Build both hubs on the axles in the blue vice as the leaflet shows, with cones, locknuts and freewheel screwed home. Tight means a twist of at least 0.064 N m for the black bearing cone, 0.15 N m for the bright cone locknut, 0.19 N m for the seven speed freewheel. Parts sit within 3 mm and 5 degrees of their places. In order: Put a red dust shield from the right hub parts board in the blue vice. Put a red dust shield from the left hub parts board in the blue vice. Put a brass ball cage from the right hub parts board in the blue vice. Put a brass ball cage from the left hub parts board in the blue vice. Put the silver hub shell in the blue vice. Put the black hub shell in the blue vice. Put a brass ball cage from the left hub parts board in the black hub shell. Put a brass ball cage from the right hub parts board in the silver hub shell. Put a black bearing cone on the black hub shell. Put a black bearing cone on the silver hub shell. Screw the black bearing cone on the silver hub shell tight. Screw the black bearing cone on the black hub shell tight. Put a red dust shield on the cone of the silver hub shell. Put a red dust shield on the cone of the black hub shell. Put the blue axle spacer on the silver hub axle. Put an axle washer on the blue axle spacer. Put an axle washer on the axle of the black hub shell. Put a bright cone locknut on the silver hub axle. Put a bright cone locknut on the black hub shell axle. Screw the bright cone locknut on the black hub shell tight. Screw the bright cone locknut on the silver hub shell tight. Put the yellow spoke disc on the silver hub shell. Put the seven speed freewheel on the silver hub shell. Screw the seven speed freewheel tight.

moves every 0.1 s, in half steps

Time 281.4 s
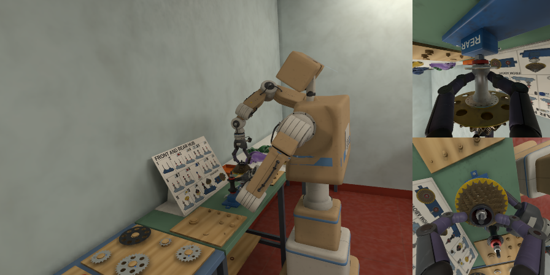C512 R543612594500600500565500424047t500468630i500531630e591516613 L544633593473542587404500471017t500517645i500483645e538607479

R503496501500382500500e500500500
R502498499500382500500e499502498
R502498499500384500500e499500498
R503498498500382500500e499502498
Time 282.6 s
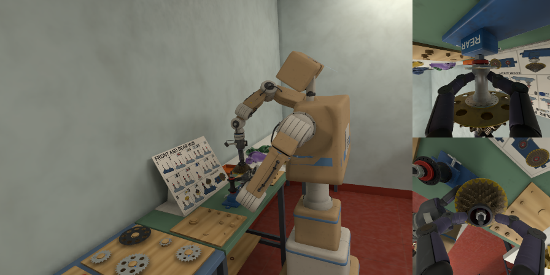C512 R543613594501600500501500600046t500468630i500531630e590516613 L544633593473542587404500471017t500517645i500483645e538607479

R502500499500414500500t500504500i500495500 Lt500471484i500543472
R503498501500456500500t500501500i500499500
R503498501500518500500t500506498i500492497
R503498501500572500500t500512495i500483492
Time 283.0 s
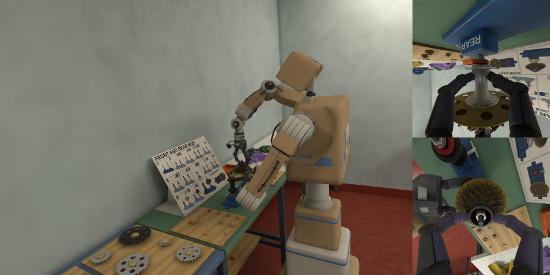C512 R543613594501600500459501591039t500471630i500527630e591515611 L544633593473542587404500471017t500517645i500483645e538607479

R502498499500606500500t500515493i500478489
R502498499501616502500i500479490
R504498500500620500500t500515493i500479490
R503496501500618500500t500515494
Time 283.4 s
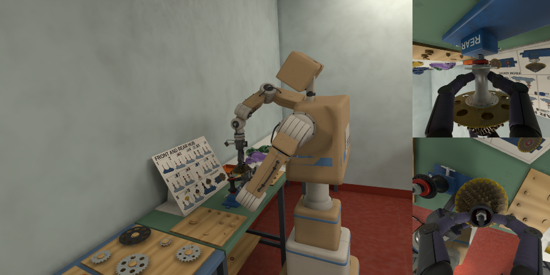C512 R543613594500600499536501593036t500473630i500526629e590520615 L544633593473542587404500471017t500517645i500483645e538607479

R503496501500616500500
R502498499500618500500
R503498498500616500500
R503498498502616499500e496516500
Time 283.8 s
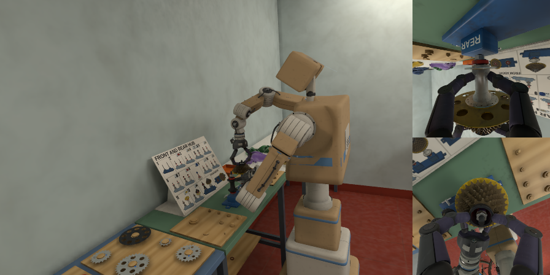C512 R543613594499600499593501536036t500473630i500526630e589525619 L544633593473542587404500471017t500517645i500483645e538607479

R503498501502618499500e497504495
R503498501500618500500e498500497
R503498498500618500500e498500497
R503498498500616500500e498498494
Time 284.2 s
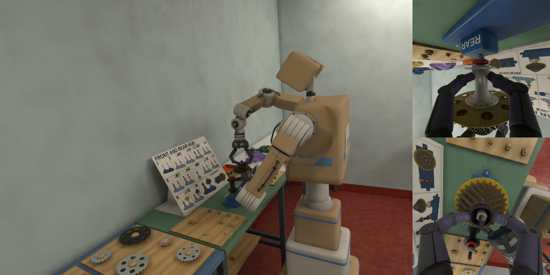C512 R543613594499600500589500454036t500473630i500526630e589525618 L544633593473542587404500471017t500517645i500483645e538607479

R502498499500616500500e500498496
R503498501500618500500e498502497
R503498501500616500500e498502497
R503498501500616500500e498502497
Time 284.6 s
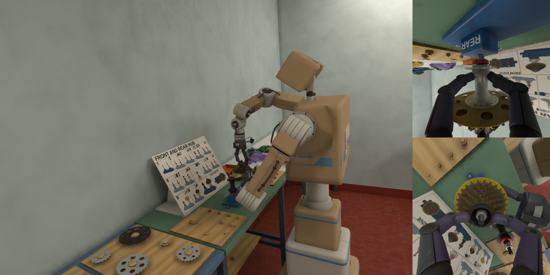C512 R543613594500600500536501407036t500473630i500526629e589525618 L544633593473542587404500471017t500517645i500483645e538607479

R503498501500618500500e498502497
R503498501500618500500e499502498
R502498499500618500500e499502498
R502498499500616500500e498502497
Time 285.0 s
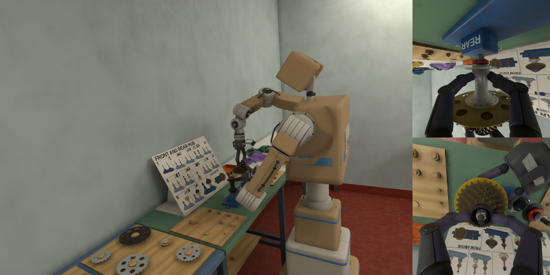C512 R543613594500600500446501416036t500473630i500526630e589525617 L544633593473542587404500471017t500517645i500483645e538607479

R503498501500620500500e499502498
R503498501500618500500i500479491e499502498
R503498501500620500500t500507497i500489497
R502498499501618502500t500499500i500499500e498508501
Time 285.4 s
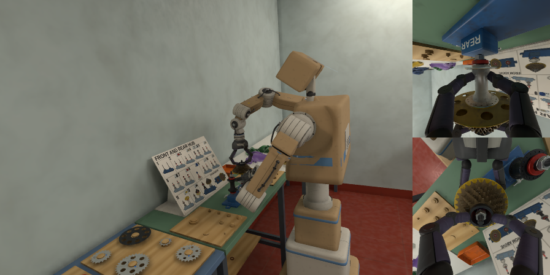C512 R543613594501600500401501484037t500473630i500526630e588526617 L544633593473542587404500471017t500517645i500483645e538607479

R504498500501590502500t500497500i500502500
R503498498500544500500t500496500i500504499e501496497
Rt500497500
Ri500502500
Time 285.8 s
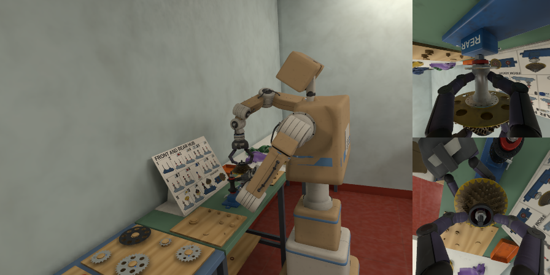C512 R543613594501600500403501524043t500469630i500529630e589525617 L544633593473542587404500471017t500517645i500483645e538607479

Lt500473486i500540476
R503496501500472500500i500501501 Lt500471484i500543472
R503496501500426500500i500501501
R502496499500392500500
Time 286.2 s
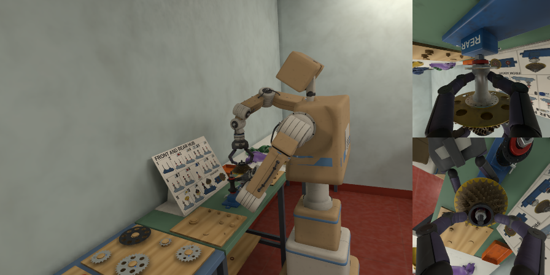C512 R543613594501600500401501511046t500468630i500531630e589524617 L544633593473542587404500471017t500517645i500483645e538607479

R503496498500384500500
R503496498500382500500e505474485
R504496500500384500500
R503496501500384500500
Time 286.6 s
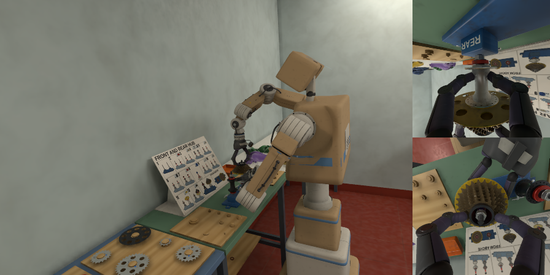C512 R543613594501600501431501427047t500468630i500531631e590519614 L544633593473542587404500471017t500517645i500483645e538607479

R502496499500382500500 Lt500474486i500540476
R502496499500382500500 Lt500471484i500543472
R503496501500384500500e502496499
R503496501500382500500
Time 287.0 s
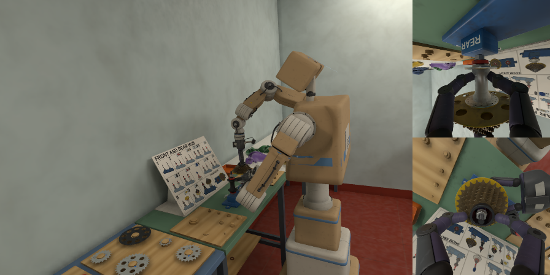C512 R543612594500600501508501400047t500468630i500531631e590516612 L544633593473542587404500471017t500517645i500483645e538607479

R503498501500380500500e501500502
R503498498500382500500e500504504
R503498498500384500500 Lt500474486i500540476
R502498499500384500500e500500500 Lt500471484i500543472
